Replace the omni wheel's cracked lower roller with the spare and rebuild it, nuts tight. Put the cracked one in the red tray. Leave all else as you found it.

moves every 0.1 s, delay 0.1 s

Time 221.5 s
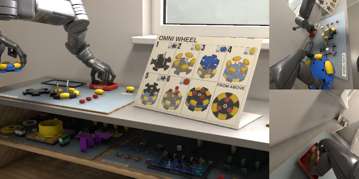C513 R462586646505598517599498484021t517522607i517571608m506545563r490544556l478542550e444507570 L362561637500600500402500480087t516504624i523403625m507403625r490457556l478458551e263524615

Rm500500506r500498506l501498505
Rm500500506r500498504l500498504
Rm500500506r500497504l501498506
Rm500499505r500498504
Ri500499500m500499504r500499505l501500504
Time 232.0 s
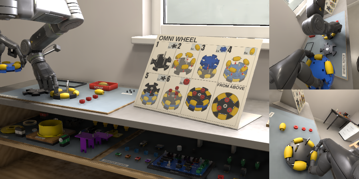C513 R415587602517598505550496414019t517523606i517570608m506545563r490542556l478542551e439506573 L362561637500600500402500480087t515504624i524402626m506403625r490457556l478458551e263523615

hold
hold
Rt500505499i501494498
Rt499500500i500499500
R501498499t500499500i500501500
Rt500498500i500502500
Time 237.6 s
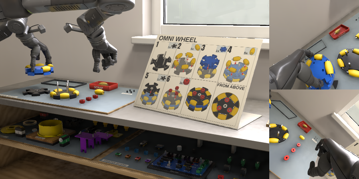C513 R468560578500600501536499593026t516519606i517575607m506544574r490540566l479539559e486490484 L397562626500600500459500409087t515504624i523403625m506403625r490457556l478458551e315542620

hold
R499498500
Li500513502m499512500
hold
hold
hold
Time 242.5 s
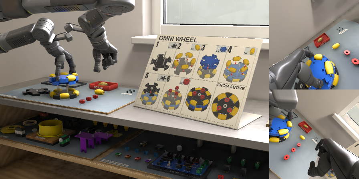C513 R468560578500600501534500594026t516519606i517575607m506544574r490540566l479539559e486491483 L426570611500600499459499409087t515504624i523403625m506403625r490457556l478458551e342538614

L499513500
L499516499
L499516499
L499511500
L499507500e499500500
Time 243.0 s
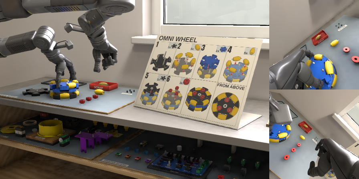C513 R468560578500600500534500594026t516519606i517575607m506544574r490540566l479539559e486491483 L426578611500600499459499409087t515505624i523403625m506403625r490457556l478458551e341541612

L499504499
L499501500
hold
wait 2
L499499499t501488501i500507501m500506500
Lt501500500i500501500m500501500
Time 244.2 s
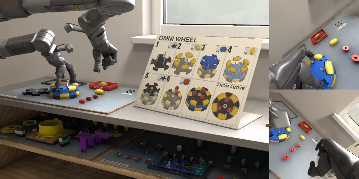C513 R468560578500600501534500594026t516519606i517575607m506544574r490540566l479539559e486491483 L426580611500600500459499409093t516508623i523400625m506400625r490457556l478458551e340541612

Lt500505499l501503503
Lt500502500r500502507l501502505
Ll500501503
Lr500500504l500500502
Lr500500502l500500502
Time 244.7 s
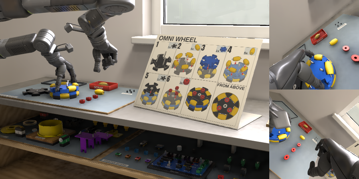C513 R468560578500600500534500594026t516519606i517575607m506544574r490540566l479539559e486491483 L426580611500600499458499409096t515513623i523394624m506394625r490460563l478461556e340541612

Lr500500502
Lr500500502l501500502
hold
Ll500500501
Ll500500501
R498499502500502500500t500501500i500499500 L498496500
R498500506500506500500t500504499i500495499m500500498r500500498l500500499 L498492500
R497502514501514501500t500501500i500499500m500499500r500500499l500500501 L499485500
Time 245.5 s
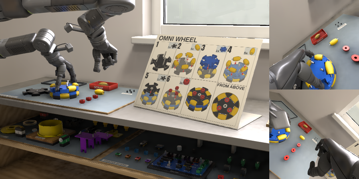C513 R467560579500600501536500593025t516519606i517575607m506544574r490540566l479539559e486491484 L426579611500600499459499409096t516512623i523394624m506394625r490460566l479461560e340541612

R495505523501524502500t501505499i501495499m500500498r500500498l500500499 L499476500
R494507532502534502500t501499501i500501501m500500501r500500501l500500501 L498470500500501500500
R493508539503540502500t500499501 L496468502
R492509542505544502500 L487471504500504500500
R491509543505545501500 L475478508500507500500e478491517
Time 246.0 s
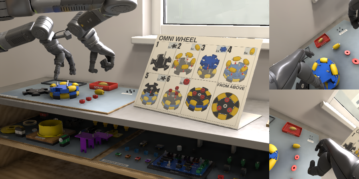C513 R465564594497600505579499561022t517521607i517573608m506544574r490540566l478539560e487491508 L425566612500600500457499409096t516512623i523394624m506394625r490460566l479461560e342537614

R490511540505546500500 L462485512500511500500e460493521
R491514536505546499500 L452491516500514500500e445496521
R493518527505542498500 L447495517500516500500e436497517
R495521518504538498500 L445496517500516500500e430494513
R497518509503529499500 L446495517500516500500
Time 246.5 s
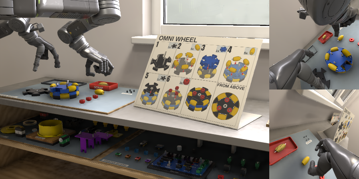C513 R462572613505599514599497485023t516521607i517573608m506544574r490540566l478539560e474500544 L403561619500600500437500422096t516512623i523394624m506394625r490460566l479461560e319534624

R498513503502518499500 L447496517499516500500
R499508500502510499500 L448496516499516500500
R500504499501505499500 L451496516500515500500
L461497513500512500500
L475498508500508500500
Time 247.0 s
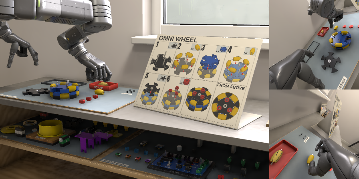C513 R461578614510598515592496460023t516521607i517573608m506544574r490540566l478539560e467507552 L376559628500600500418500443096t516512623i523394624m506394625r490460566l479461560e281527623

L486498504500504500500
L494499502
L498499500499501500500
hold
R500499499
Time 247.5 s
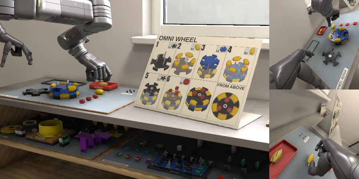C513 R461578614510598515592496460023t516521607i517573608m506544574r490540566l478539560e467507552 L370559630500600499415500448096t516512623i523394624m506394625r490460566l479461560e271523620

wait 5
R501499499 L501499498
hold
hold
hold
R500503498
R500508498500499500500
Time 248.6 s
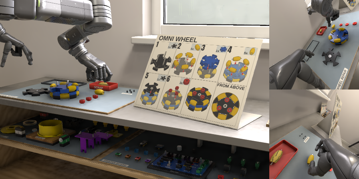C513 R461578614510598515592496460023t516521607i517573608m506544574r490540566l478539560e467507552 L370559630500600499415500448096t516512623i523394624m506394625r490460566l479461560e271523620

R500515497500498500500
R500519498500498500500
R500518498
R500514499
R500508499
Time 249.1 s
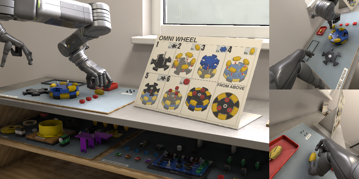C513 R461586614510598514593496462023t516521607i517573608m506544574r490540566l478539560e466511552 L370559630500600499415500448096t516512623i523394624m506394625r490460566l479461560e271523620

R500504499
hold
hold
Rt501505500i500495500
hold
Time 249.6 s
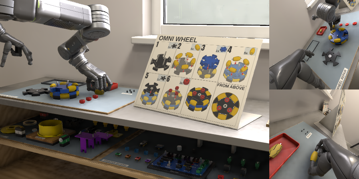C513 R461588614510598515593496462023t516521606i517573608m506544574r490540566l478539560e466512552 L370559630500600499415500448096t516512623i523394624m506394625r490460566l479461560e271523620

Rt500502500i500495500
Ri501498499
Rt500505499i501494498m500500498r500500498l501500498
Rt501510497i502491496m500500497r500500497l501500497
Rt501511497i501490496m500500497r500500497
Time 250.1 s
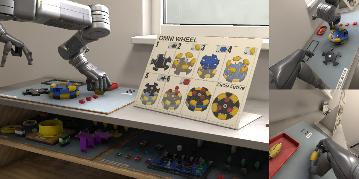C513 R461588614510598515593496462019t517523606i517569607m506544573r490540565l479539559e466512552 L370559630500600499415500448096t516512623i523394624m506394625r490460566l479461560e271523620

Rt501512496i501489496m500500497r500500497l501500497
Rm500500497r500500497
Rm500500497r500500497l501500498
Ri502489496m500500497r500500497l500500498
hold
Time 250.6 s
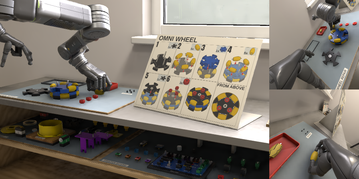C513 R461588614510598515593496462019t517523606i517570607m506544568r490540561l479539555e466512552 L370559630500600499415500448096t516512623i523394624m506394625r490460566l479461560e271523620

R500499498t501511497m500500497r500501497l500500498
R501498499
R501496499m500500497l500501498
R500492499
R500488499t500512496m500501498r500501499l500501499
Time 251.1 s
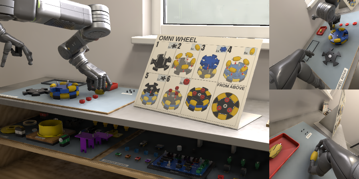C513 R461587614510598515593496462019t517523607i517569607m506544564r490541557l479540552e466512552 L370559630500600499415500448096t516512623i523394624m506394625r490460566l479461560e271523620

R500484499
R500479499
R500479499t501512496r499502499l500501499
R500485499
R500491499
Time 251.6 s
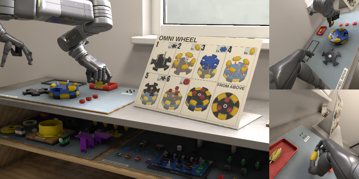C513 R461579614510598515593496462019t517523607i517569608m506545563r490542556l478541551e468507551 L370559630500600499415500448096t516512623i523394624m506394625r490460566l479461560e271523620

R500495499
hold
hold
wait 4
R500495499
R500490499
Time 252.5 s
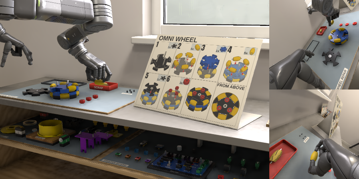C513 R461577614510598515593496462019t517523607i517569608m506545563r490543556l478541551e468506551 L370559630500600499415500448096t516512623i523394624m506394625r490460566l479461560e271523620

R497485498
R491482496
R481483492500499501500e499482504
R471486488e496475507
R460491483501500501500e490473513
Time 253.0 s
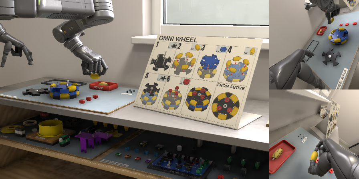C513 R456570612509598515593497463019t517523607i517569607m506545563r490543556l478541551e468501551 L371559630500600499415500448096t516512623i523394624m506394625r490460566l479461560e271523620

R451495480501500502500e483473518 Le500497501
R449499479e481480519
R449499479500499502500e476485521
R455501481e477490519
R463501484e480496516
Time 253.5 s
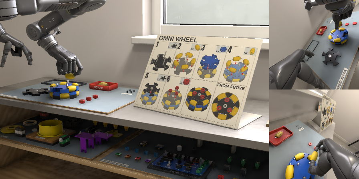C513 R431568602507598517593499464019t517523607i517569607m506545563r490543556l478541551e460490560 L370559630500600499415500448096t516512623i523394624m506394625r490460566l479461560e271523620

R475502489
R486502493
R494501497500500501500
R498500498
hold
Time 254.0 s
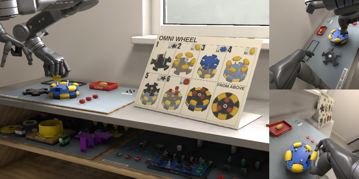C513 R421570598506598516593500464019t517523607i517569607m506545563r490543556l478541551e454489565 L370559630500600499415500448096t516512623i523394624m506394625r490460566l479461560e271523620

hold
R500499499
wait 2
R500503499
R499507499500499500500
R498513499
R498518500
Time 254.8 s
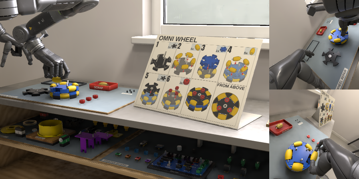C513 R421572598506598516594500465019t517523607i517569607m506545563r490543556l478541551e453490565 L370559630500600499415500448096t516512623i523394624m506394625r490460566l479461560e271523620

R499518499
R500514499
R500510499
R500506499
R501503499
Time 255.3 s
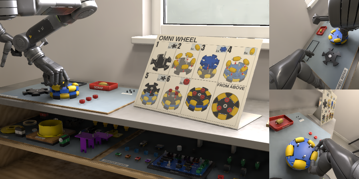C513 R420580598506598516594500465019t517523607i517570608m506545563r490543556l478541551e452496567 L370559630500600499415500448096t516512623i523394624m506394625r490460566l479461560e271523620

R501502499
hold
hold
hold
R500498499t501506498i501495499
Rt500500499i500499500
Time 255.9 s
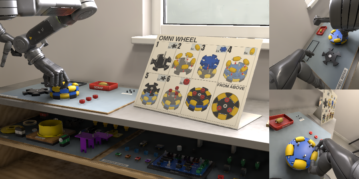C513 R420581598506598516594500465019t517523607i517570608m506545563r490543556l478541551e452497567 L370559630500600499415500448096t516512623i523394624m506394625r490460566l479461560e271523620

R500497499t500499500i500501500
Rt500498500i500502499
R501497499t500497500i500502499
Rt499497500i499503500
R500498498t499497500i499504500m500499504r500499502l500499501
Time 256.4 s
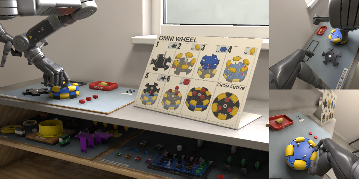C513 R420580598506598516594500465023t517520607i517572607m506545563r490543556l478541551e452496567 L370559630500600499415500448096t516512623i523394624m506394625r490460566l479461560e271523620

Rm500498507r500498506l501498505
R500499499m500498507r500499505l501499504
Rm500500506r500499503l501499506
Rm500501505r500498504
Rl500499504 Li499500500m500507500
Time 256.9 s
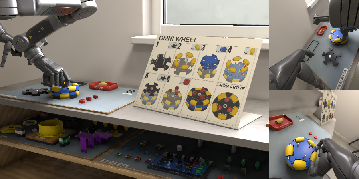C513 R420580598506598516594500465026t516518607i516576607m506543571r490541561l479539557e452496567 L370559630500600499415500448096t516512623i523394624m506394625r490460566l479461560e271523620

Rl500500502 Li496500500m499527495
Rr500500502 Li494500500m499555472
Rr500501501 Li494500500m500551455
Rr500501501 Lm501529461
Lm501508481
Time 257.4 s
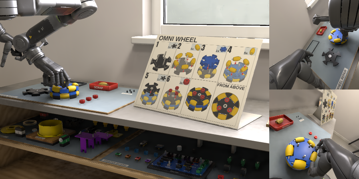C513 R420580598506598516594500465026t516518607i516576607m506544574r490540565l478539559e452496567 L370559630500600499415500448073t516512623i517395624m505453589r490460566l479461560e271523620

Li499499500m501502493
Lm500501495
R501498499 L502500498t499498501i499503501m500500496
R501495499 L508504497501499500500t499492501i499509501
R500490499 L516509495501498500500t500488501i500514501
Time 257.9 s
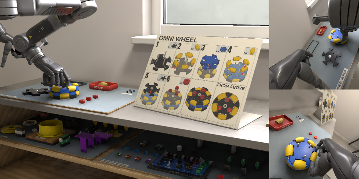C513 R420579598506598516594500465026t516518607i516576607m506544574r490540566l478539559e452496567 L371559630500600499415500448070t515511623i515396624m506457575r490460566l479461560e272523621

R500481499 L528518491500497500500t500487501i500513497
R501474499 L538526488500496499500i500512489
R503470498500498500500 L540531488501495499500i501513483
R506469496499494500500 L534532490502495499500t500499497i501510486
R515474493499486500500 L521527493501496499500t500495493i501510494
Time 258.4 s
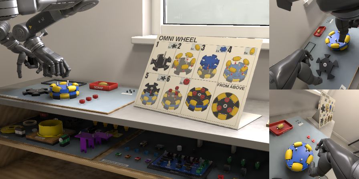C513 R421568598506598516594500467026t516518607i516576607m506544574r490540566l478539559e454489565 L387571625501600500419501442042t515496625i516421611m506456575r490460566l479461560e287534622

R526482488498476500500 L508519496501497499500t500490485i501510499
R537489484496466500500 L502510498t501489484i501505500
R544494481495459500500 L501505498t501490489i501505500
R547496479495456500500e544481429 Lt501491495i500504500
R546497479495455499500e540484419 Lt501490499i500503500
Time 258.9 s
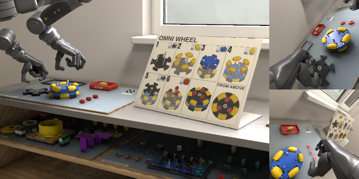C513 R438561591498599511598500522026t516518607i516576607m506544574r490540566l478539559e470478547 L391579624502600501421502439022t516482607i517432608m506456575r490460566l479461560e292540619

R545497479496455497500 Lt500498499i500502499
R544497479496456496500 Lt500498499i501505498m500500498r500500498l500500499
R541497481497459496500e516515409 Lt500499500i500501500m500500499r500501500l501500500
R537497484498463497500e506520424 Lt501497500m500500501r500500501
R526498488499474497500e501518448 Lt501499500i500499500m500500501r500500501l500500501
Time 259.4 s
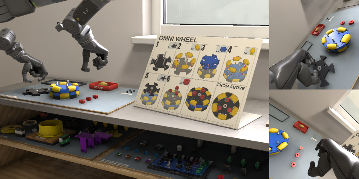C513 R461560580498600501554500584026t516518607i516576607m506544574r490540566l478539559e486477501 L391579624502600501421502439014t517475606i518436607m506457573r490460565l479461559e292540619

R516497493500484498500e499515468 Lt501495498i501504498m500500499r500499499l500500499
R507499497500492499500e499511485 Lt500498500i500499500m500499500r499500500l500499500
R503499499500496499500e500507492 Lm500500501r500500501l500499500e501497502
Re500505498 Lm500500501r500500501l500500501
hold
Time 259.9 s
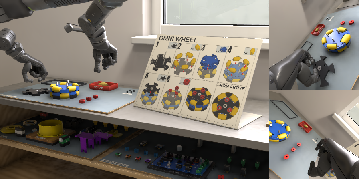C513 R468560578500600500534500594026t516518607i516576607m506544574r490540566l478539559e486484485 L391579624502600501421502439011t517472606i518435607m506456574r490460566l479460560e292540620

hold
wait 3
L499499500
R498498500 L499499501
hold
hold
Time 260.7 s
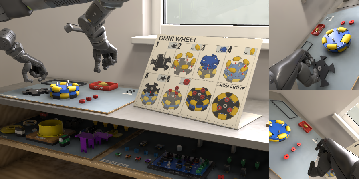C513 R468560577500600500534500594026t516518607i516576607m506544574r490540566l478539559e486484485 L391579624502600501421502439011t517472606i518434608m506456574r490460566l479461560e292539620

hold
L498504500500499500500
L498509499
L499516499500499500500
L499520500
L499519500
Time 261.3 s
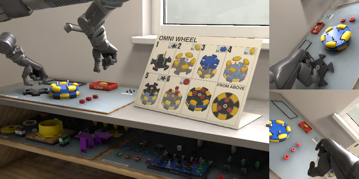C513 R468560577500600500534500594026t516518607i516576607m506544574r490540566l478539559e486484485 L391584624502600501422502438011t517472606i518434608m506456574r490460566l479461560e292541619

L499512500
L499507500
L499503500
hold
hold
R499499501 Lt500495500i500505500
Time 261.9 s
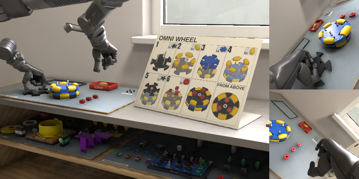C513 R468560577500600500534500594026t516518607i516576607m506544574r490540566l478539559e486484485 L391589624502600501422502438011t517472606i518434607m506456574r490460566l479461560e292543617

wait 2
Li500503501
Lt500502500i500501500
Lt501498498i501504498m500500498r500500498l500500498
Lt501499499i501503498m500500497r500500497
Lt500498499i500503499m500500497r500500497l501500497
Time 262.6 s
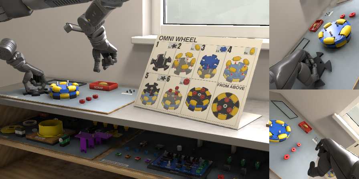C513 R467560578500600500534500594026t516518607i516576607m506544574r490540566l478539559e486484485 L391589624502600501422502438005t517468605i518440607m506457574r490460566l479461560e292543617

L499501499t500497499i500504499m500500497r500500497
Ll500499498
Li501505499m500500498r500499498l500499498
hold
Lt501496498i501506498m500500498r500499498l500500498
hold
